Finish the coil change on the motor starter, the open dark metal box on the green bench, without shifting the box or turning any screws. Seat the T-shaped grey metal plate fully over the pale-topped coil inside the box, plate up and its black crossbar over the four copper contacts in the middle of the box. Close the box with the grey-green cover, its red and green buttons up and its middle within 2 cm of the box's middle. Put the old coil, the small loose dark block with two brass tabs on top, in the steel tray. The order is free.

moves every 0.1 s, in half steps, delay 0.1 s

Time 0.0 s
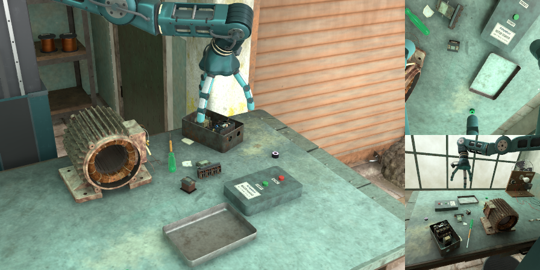C529 R509624513500600500546500411148t500416653i573542653m427542653e453559510

hold
R502510501499496497500t500506500i495497500m505497500
R508524501496488489500t500512500i490494500m510494500
R515538505492474483500t500511500i490494500m510494500
R521550507488462477500t500509500i491495500m509495500
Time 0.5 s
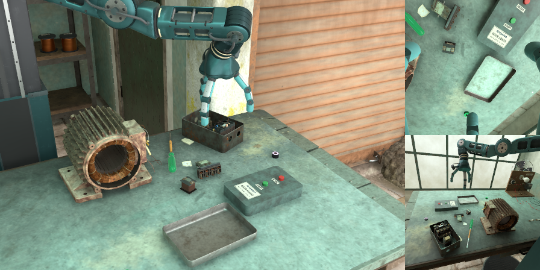C529 R512630513509599497558492419128t500427653i563536653m437536653e452563512

R523554506484454473500t500506500i491495500m509495500
R520556505482450472500t500505500i491495500m509495500
R514554504479446477500t500505500i491495500m509495500
R505552502479444484500t500507500i491495500m509495500
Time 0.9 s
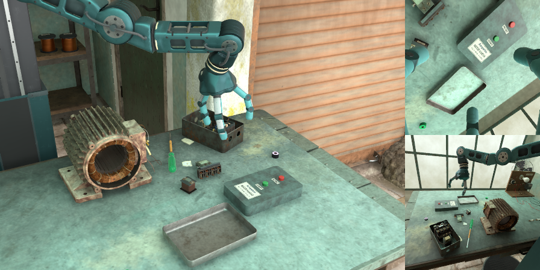C529 R516642514530595491581470450108t500434653i552530653m448530653e448574517

R498546499479444488500t500508500i490495500m509495500
R492542499479442493500t500508500i490494500m510494500
R490538498478440499500t500508500i490494500m510494500
R489534499477440503500t500508500i490494500m510494500
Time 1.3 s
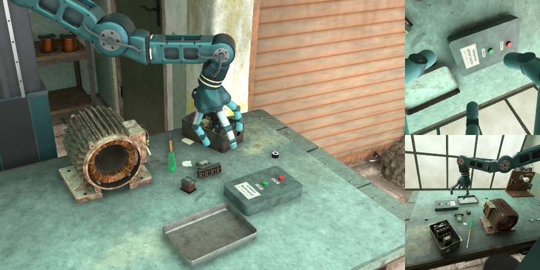C529 R515650513537592492592462489086t500443653i542524653m458524653e444582521

R487532499478442505500t500508500i490494500m510494500
R487530499479442508500t500508500i495497500m505497500
R486530498481442509500t500511500i496498500m504497500
R484532497482440511500t500512500
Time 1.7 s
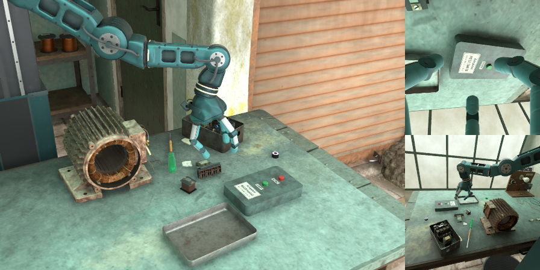C529 R512657513536593494588469536067t500454653i534520653m466520653e442586525

R481534498483440514500t500507499i488493497m512493497
R478534499484440515500t500502500i499499500m501499500
R474534499485440513500t500505499i496498499m504498499
R473534501485440513500t500502500i505503501m495503501
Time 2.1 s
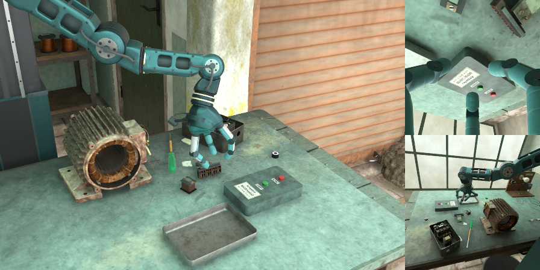C529 R507665513528596498564483575054t500462653i529517652m471517652e439590527

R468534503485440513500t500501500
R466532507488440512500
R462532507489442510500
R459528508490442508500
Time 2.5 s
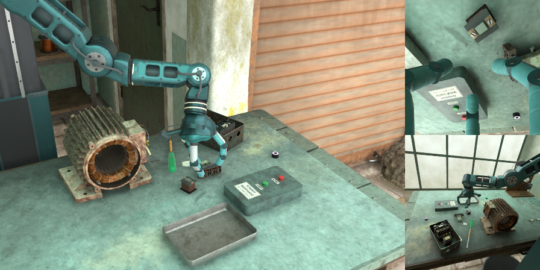C529 R500672514519598499525496597058t500463652i532519653m468519653e429601529

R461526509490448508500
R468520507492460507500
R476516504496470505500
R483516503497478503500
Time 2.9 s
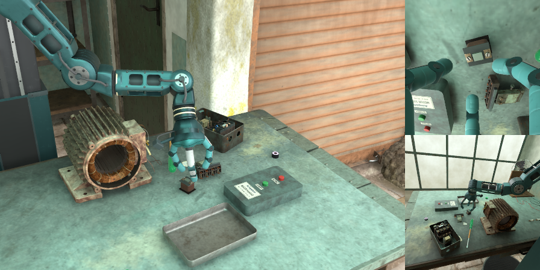C529 R493676515514599499493502600058t500463652i532519653m468519653e418609530

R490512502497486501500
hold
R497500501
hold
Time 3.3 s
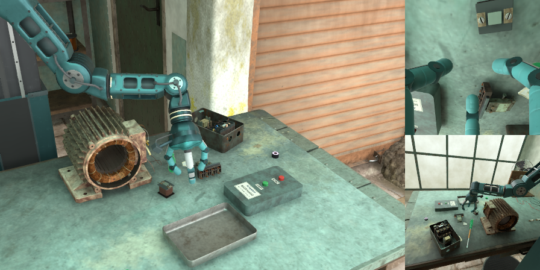C529 R491678516514599498487503599058t500463652i532519653m468519653e416610530

hold
hold
R506488496503512499500
R515476491506524496500
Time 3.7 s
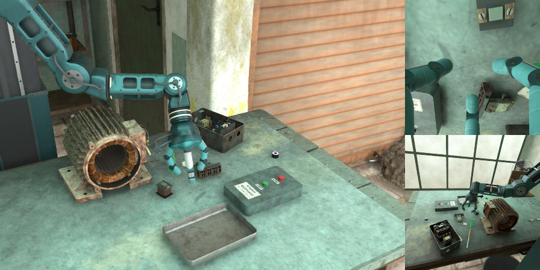C529 R491677515514599499490503599058t500463652i532519653m468519653e417610530

R523472484511540494500
R529476480514552493500
R532480477517558492500
R532482477519562493500
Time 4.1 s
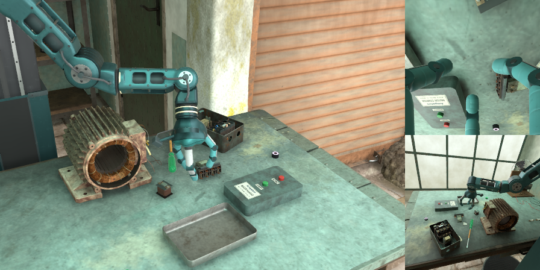C529 R498672512520598503526492596058t500463652i532519653m468519653e425603527

R530486478520564494500
R524488480520564496500
R515490482520562496500
R508492486520562496500
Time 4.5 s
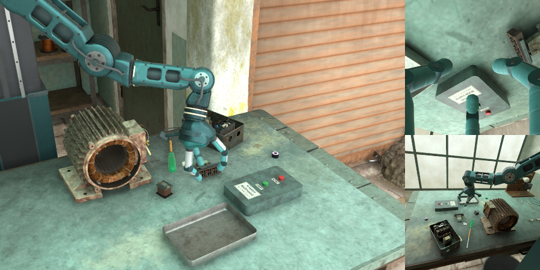C529 R503669507527596506571476566058t500463652i532519653m468519653e436593522

R500496491519564498500
R491498496520564500500
R483500499519562502500
R478502501517562506500
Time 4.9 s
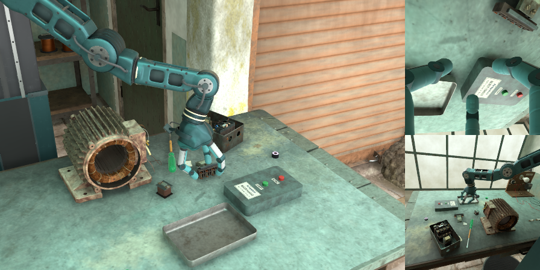C529 R501669506530595505593470522058t500463652i532519653m468519653e438591517

R474506504517564510500
R471508506517564512500
R471508506514562513500
R471510506513562515500
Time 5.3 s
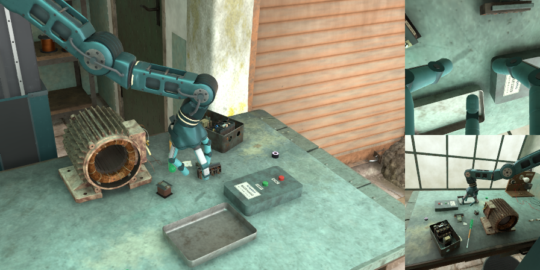C529 R496670508524597504595477479058t500463652i532519653m468519653e436592514

R468510507510562516500
R464512506510560516500
R462514507509560515500
R460514506507562514500
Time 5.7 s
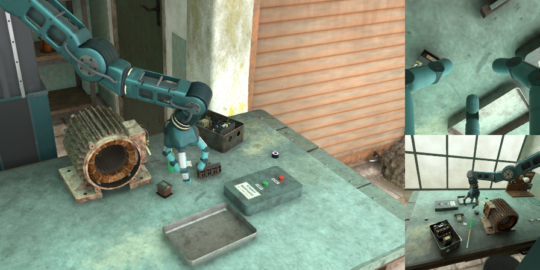C529 R488673509514599502576491436058t500463652i532519653m468519653e432596512

R455514506504560515500
R454512503502558514500
R460512501501550512500
R468510503502538510500
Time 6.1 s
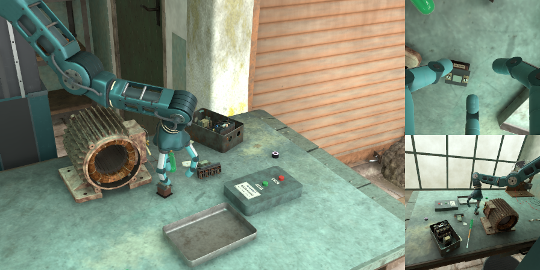C529 R478676510504600500543498410058t500463652i532519653m468519653e422605512

R477510503501528507500
R485512500500520504500
R492508499499510502500
hold
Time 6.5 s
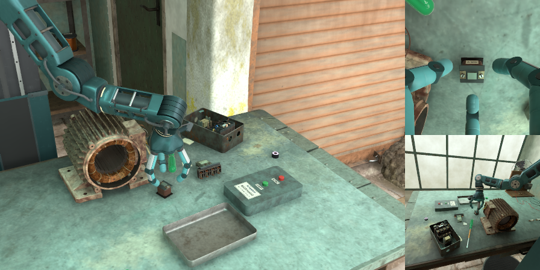C529 R474678510500600500529500404058t500463652i532519653m468519653e418608512

hold
R497506497
R494512493
R494516493
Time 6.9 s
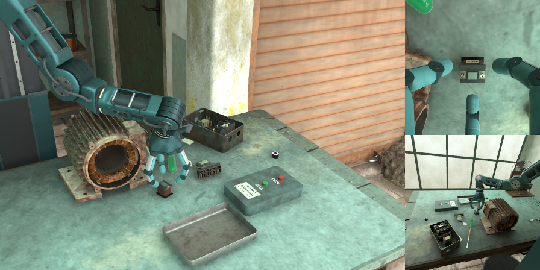C529 R474679510500600500529500404058t500463652i532519653m468519653e417608512

R495520496
R497526497
R501528498
R500522500
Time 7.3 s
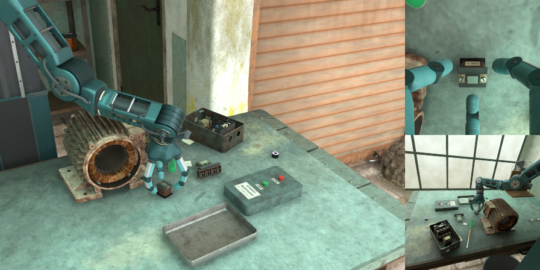C529 R473685509500600500529500404058t500463652i532519653m468519653e419607511

R500516500
hold
hold
hold
Rt500505500i496497500m504497500
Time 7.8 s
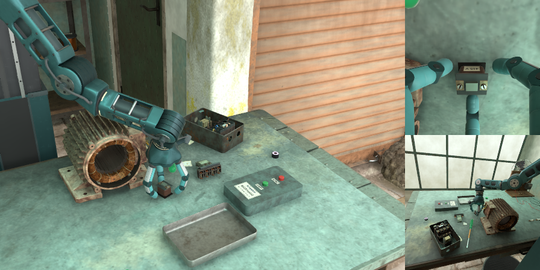C529 R473687509500600500529500404057t500464653i532518653m468518653e420606511

hold
Rt500505500i495497500m505497500
Rt500505500i495497500m505497500
Rt500505500i496497500m504497500
Rt500505500i495497500m504497500
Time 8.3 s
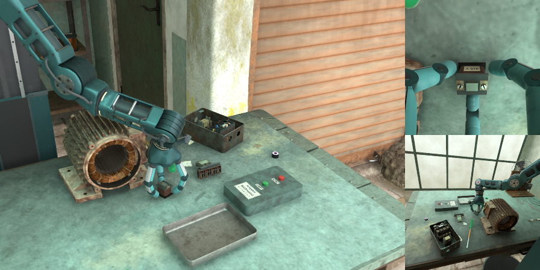C529 R473687509500600500529500404044t500470652i526515653m474515653e419606511

Rt500505500i495497500m505497500
Rt500499500i495497500
Rt500499500i500500499m505497500
Ri500500499m505497500
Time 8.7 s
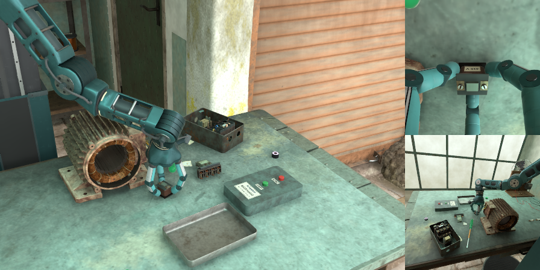C529 R473686509500600500529500404037t500471653i523513653m479512653e419606511

Rm505497500
Rm505497500
Rt500504499i496498499m503498499
Rt500507498i492495497m507496496
Rt500509497i489494496m509495495
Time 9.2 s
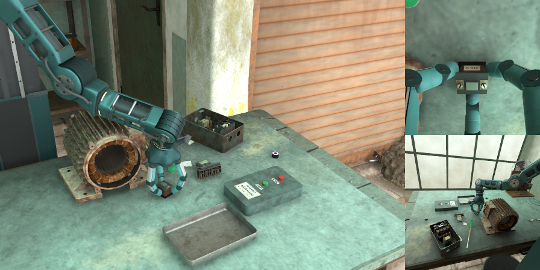C529 R473687509500600500529500404033t500472653i523513652m483510653e419606511

Rm509495495
hold
hold
R500484500
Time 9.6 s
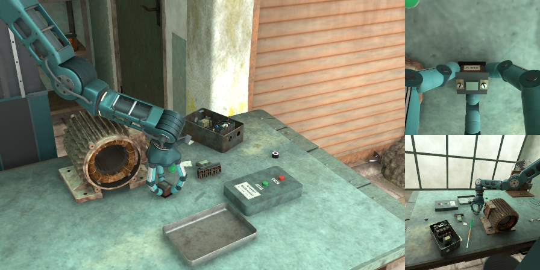C529 R473687509500600500529500404031t500473652i523513652m484509652e419606511

R501464498500502500500
R508446493500514500500
R519436482497528501500
R528444471497540501500t500509496i489494495m509495495
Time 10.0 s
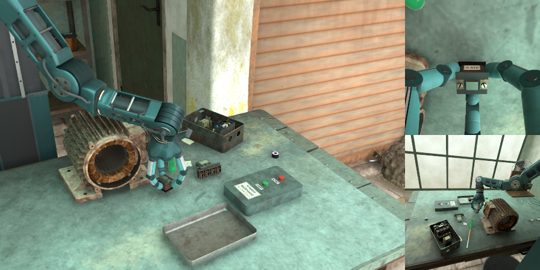C529 R475676507500600499518499402031t500473652i523513652m484509652e417608511

R533458462498548499500t500511496i487493494m511494494
R533472456500552500500i486492494
R534478454500552500500
R535482452499552497500
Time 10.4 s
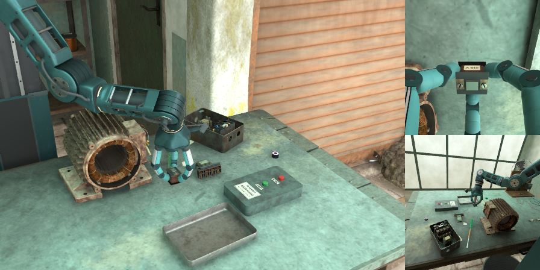C529 R482669499499600499485499401031t500473652i522513652m484509652e419605507

R531486451499552497500i487493494
R531488451499552497500
R531492451499550497500
R532494449499550497500
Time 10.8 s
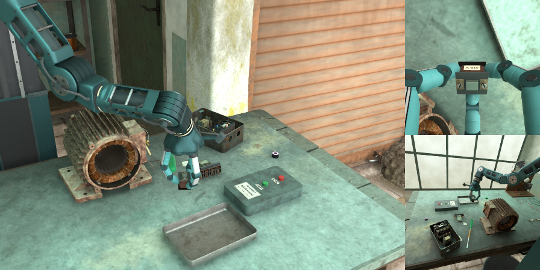C529 R490666487500600499444499417031t500473652i522513652m484509652e421602502

R533496447498552499500
R533498447498552499500
R533500447501550498500
R530504448499550497500
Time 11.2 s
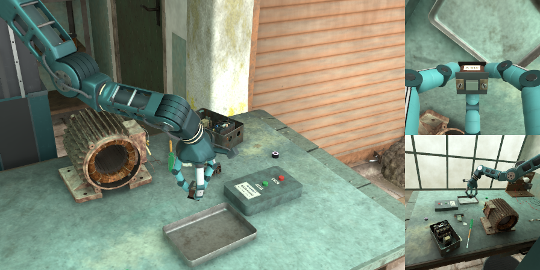C529 R496666477499600499419499441031t500473652i522513652m484509652e426596497

R529508452499546497500
R521512463499534497500
R515512476499522497500
R507508490498512499500
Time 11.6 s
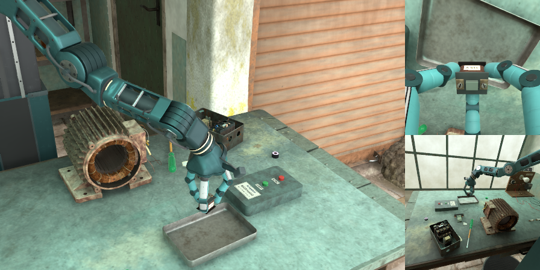C529 R502668468500600499405500468031t500473652i522513652m484509652e431588493

hold
hold
hold
R500504500e501504498
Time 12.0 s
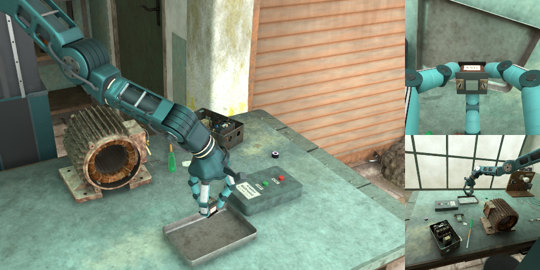C529 R502669467500600499404500471031t500473652i522513652m484509652e431588493

R500518500e501516498
R500534500e501530498
R500546500e504532495
R501548498t500511496i486493494m510494496e507528494
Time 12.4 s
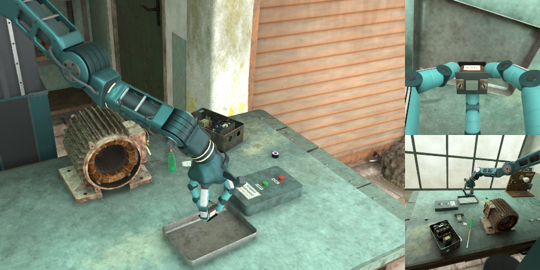C529 R502675467500600499404500471031t500473652i522513652m484509652e432593493

R501544498e504532495
R500540500e501538498
R500534500e495546502
R500520500e489550506
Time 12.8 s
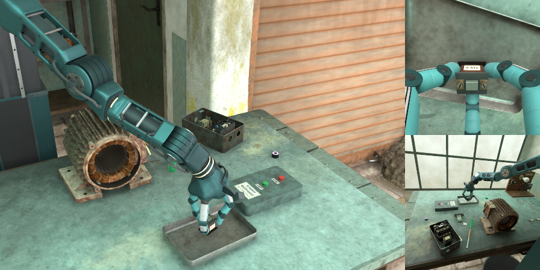C529 R502685467500600498404500471031t500473652i522513652m484509652e432601492

hold
hold
hold
hold
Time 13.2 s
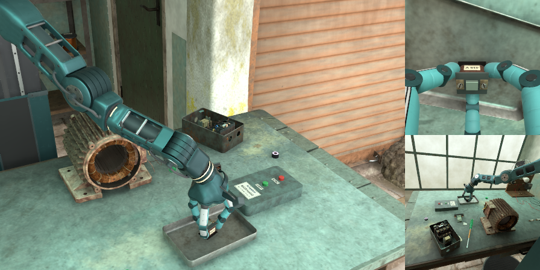C529 R502686467500600498404500471031t500473652i522513652m484509652e432605493

Ri487493494
Rt500505499i493497498m505497498
R499498502t500499500i500500501m500500501
Ri501500500m499501500
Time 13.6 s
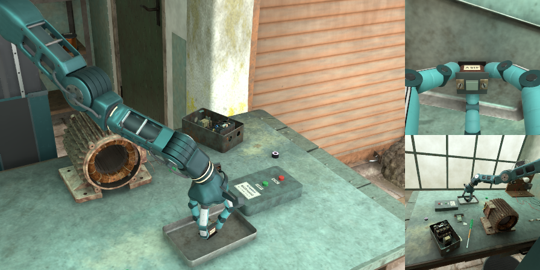C529 R502685467500600498404500471033t500472653i523514653m483510653e431605493

R500498500t500499500i501501500m499501500
Rt500498499i501501499m498501499
R500496500t500497499i502501499m497502499
Rt500492500i506504500m489506500
Rt500495500m489507500
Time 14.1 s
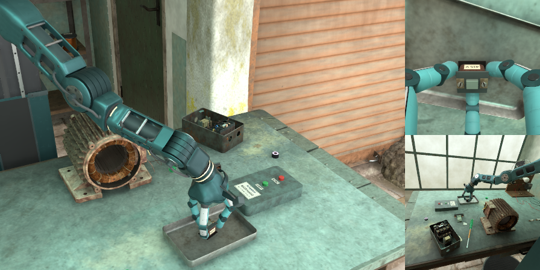C529 R502685467500600498404500471041t500468652i526515652m480512652e431606493

Rt500498500i504502500
Rt500501500
R500498500t500500501m497502500
R500488500i501500500
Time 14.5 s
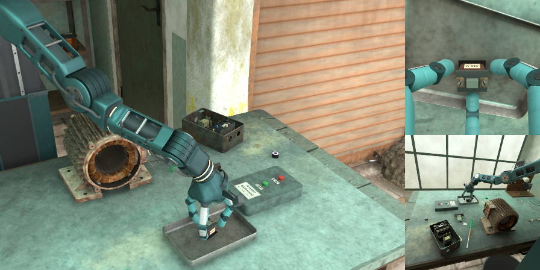C529 R502685467500600498404500471052t500465652i530517652m471517652e431606493

R499474502t500499500
R501462518498494499500
R500458538496488498500
R501460564493482497500
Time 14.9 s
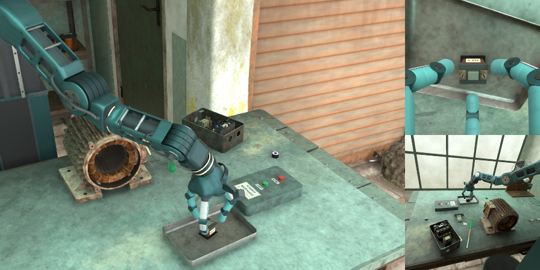C529 R503677471501600497406500467054t500464652i530517652m469518652e427612497

R502468587491476496500
R500478601488472497500
R502484606487470499500
R504490607487470499500
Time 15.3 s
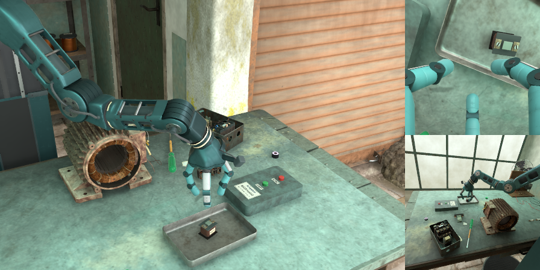C529 R503672491506599489414499448054t500464652i530517652m469518652e422621510

R505494605486468498500
R502500606486468498500
R504502607487470500500
R505506605487470500500
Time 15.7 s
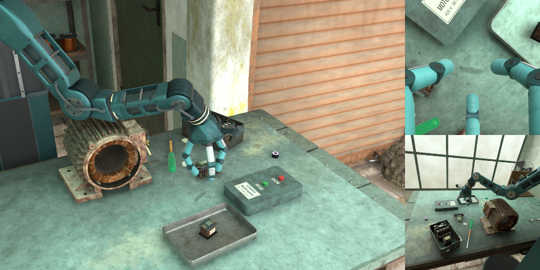C529 R504671515510597480429493430054t500464652i530517652m469518652e420624521

R504510598487472500500
R503512580488478501500
R502512563491482500500
R503516541493486501500
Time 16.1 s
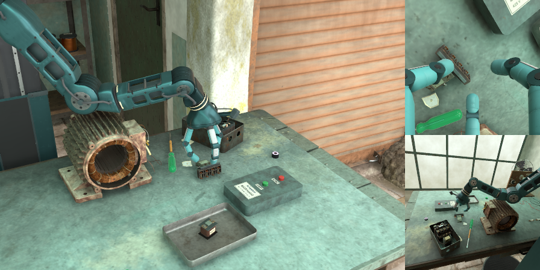C529 R505674533514595473442486420054t500464652i530517652m469518652e421624530

R503518523496492500500
R501510512
hold
R500500500
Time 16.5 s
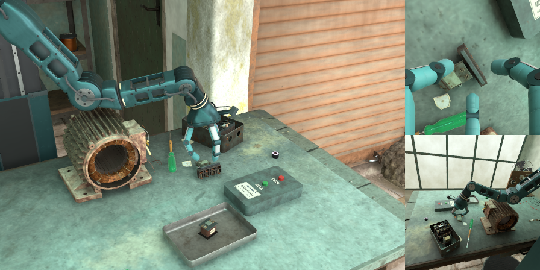C529 R505676536515595471445484418054t500464652i530517652m469518652e421623532

hold
R498502499
R500514496
R502526495
R503530493
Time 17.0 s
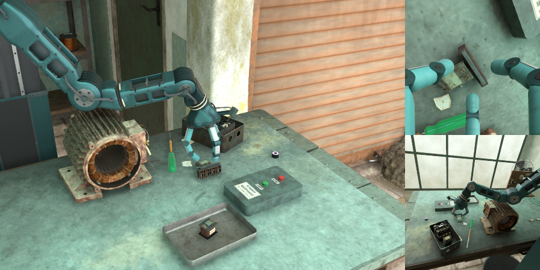C529 R505678535515595471445484418054t500464652i530517652m469518652e421623531

R503528493
R502524495
R502516496
R499508497
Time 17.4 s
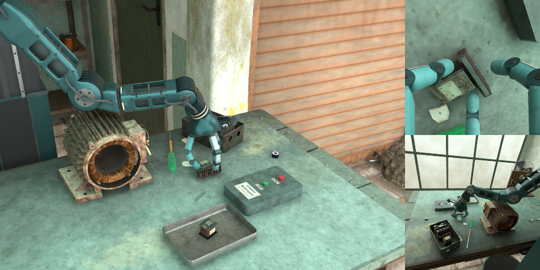C529 R506684534515595471445484418054t500464652i530517652m469518652e422623531

R500502500
hold
hold
Rt500505500i496498500m504498500
hold
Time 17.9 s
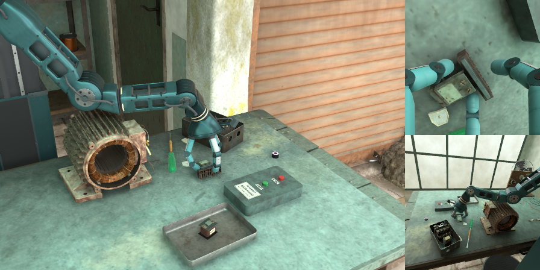C529 R506685534515595472445484418050t500467652i529517652m471517652e422623531

Rm504498500
Rt500505500i496498500m504498500
Ri496498500m504498500
Rt500504500m504498500
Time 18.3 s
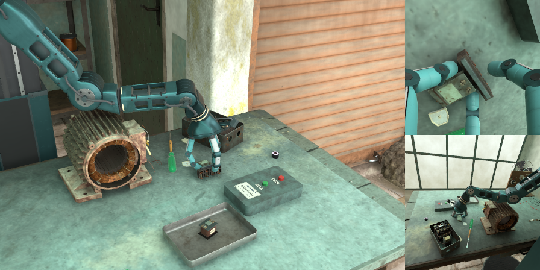C529 R506685534515595472445484418041t500472652i525514652m475515652e422623531

Rt500505500i496498500m504498500
Ri496498500m504498500
Rt500499500m499500500
Ri496498501
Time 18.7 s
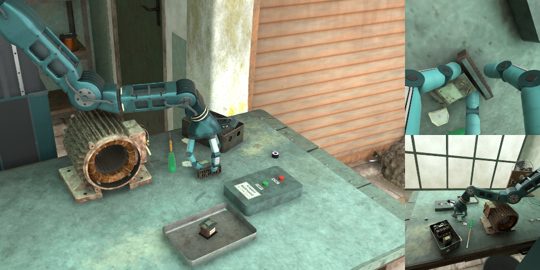C529 R506685534515595472445484418035t500473653i521512652m476514653e422623531

Ri496498500
Ri496498500
Ri495497500
hold
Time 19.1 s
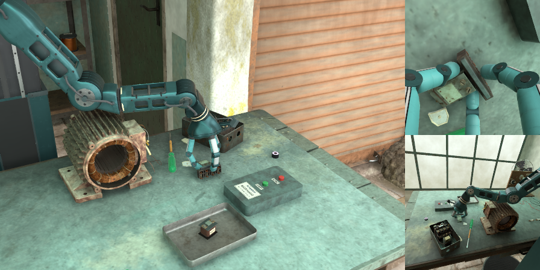C529 R506685534515595472445484418034t500472653i517510653m475514653e422623531

Ri496497500
Rt500502499i497498498m503498499
Rt500506498i493496496m507496497
hold
Ri493496496m507496497
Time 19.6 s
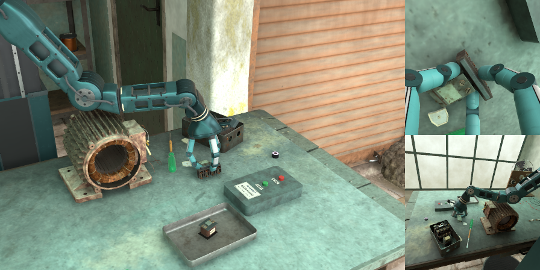C529 R506685534515595471445484418029t500474652i514508652m477513652e422623531

Rt500506498i492495496m508495497
Rm509495497
hold
Rt500506498
R499488502
R499468502
R501444512502498501500
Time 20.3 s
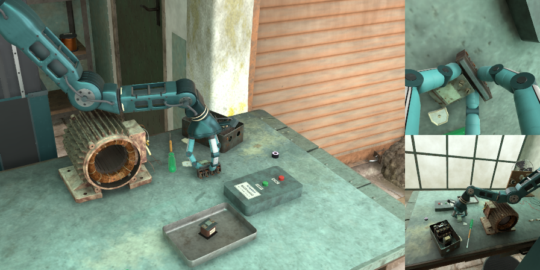C529 R506682534515595472445484418027t500474652i512507651m478513652e421623531

R504424530503494503500t500507498i495497498
R506416555504490506500
R505422575506486507500t500509496i493496496m511494495
R507430587507484508500t500510496i491495495m512493494
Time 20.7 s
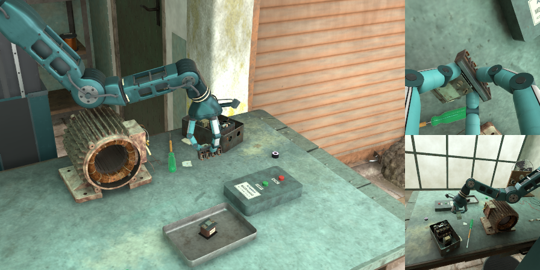C529 R506667543514596475451485414027t500475652i512507651m478513652e426620535

R508438594509482509500m513492494
R508444598509482509500
R508448598509482509500
R507452600512480508500m512492494
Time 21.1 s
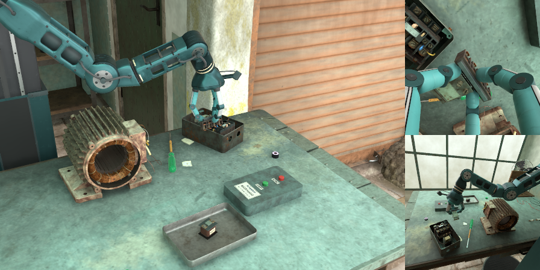C529 R508653567510598483465488407026t500475652i512507651m478513652e434610543

R507456600512480508500
R507464591510482507500
R506476573509486504500
R503488547506492501500
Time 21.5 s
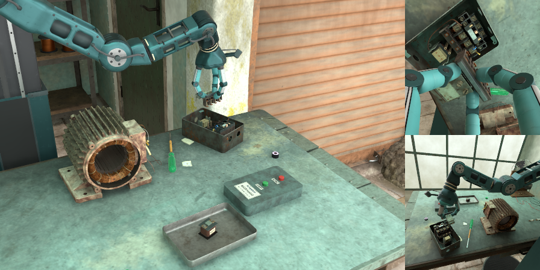C529 R509646585507599491478493403026t500475652i512507651m478513652e440598552

R500494520
R501496503502498501500
hold
Rt500510496i493495496m512492494
